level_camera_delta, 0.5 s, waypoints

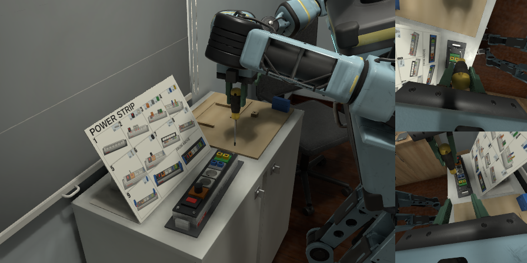R 160 503 1186, -37 62 -70, -89 0 46, 46. L 105 508 1036, 1 100 1, 88 0 -48, 33. Base. Camera 753, -1 51 86, 100 2 0

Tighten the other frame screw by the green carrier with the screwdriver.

R500500500 L500499500500379500467 B500500500
